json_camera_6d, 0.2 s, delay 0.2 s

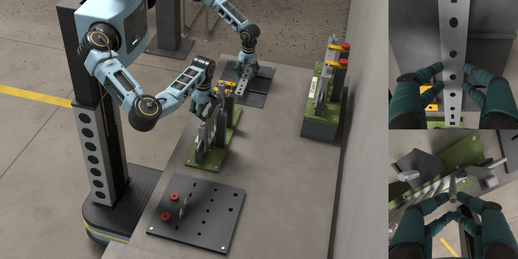R 33 -55 1781, 0 75 67, -71 47 -53, 8, tips 18 -13 130, 19 12 130, -19 5 128, -19 -5 128. L 240 -252 2163, 0 73 68, 95 21 -22, 29, tips 18 22 130, 19 -23 130, -19 -23 130, -19 22 130. Base. Camera 1319, 0 -73 -68
{"right": {"position": [0.033, -0.055, 1.781], "rotation": [0.707, 0.469, -0.529, -0.707, 0.473, -0.526], "gripper": 0.008, "thumb": [0.018, -0.013, 0.130], "index": [0.019, 0.012, 0.130], "middle": [-0.019, 0.005, 0.128], "ring": [-0.019, -0.005, 0.128]}, "left": {"position": [0.240, -0.252, 2.163], "rotation": [0.308, -0.644, 0.700, 0.951, 0.213, -0.223], "gripper": 0.029, "thumb": [0.018, 0.022, 0.130], "index": [0.019, -0.023, 0.130], "middle": [-0.019, -0.023, 0.130], "ring": [-0.019, 0.022, 0.130]}, "base": [0.000, 0.000, 0.000]}

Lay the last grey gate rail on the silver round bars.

{"right": {"position": [0.032, -0.056, 1.780], "rotation": [0.707, 0.470, -0.528, -0.707, 0.471, -0.527], "gripper": 0.015, "thumb": [0.018, -0.017, 0.130], "index": [0.019, 0.017, 0.130], "middle": [-0.019, 0.009, 0.128], "ring": [-0.019, -0.010, 0.128]}, "left": {"position": [0.228, -0.288, 2.095], "rotation": [0.308, -0.646, 0.699, 0.951, 0.212, -0.224], "gripper": 0.014, "thumb": [0.018, -0.005, 0.118], "index": [0.020, 0.019, 0.104], "middle": [-0.018, 0.019, 0.105], "ring": [-0.018, -0.019, 0.105]}, "base": [0.000, 0.000, 0.000]}
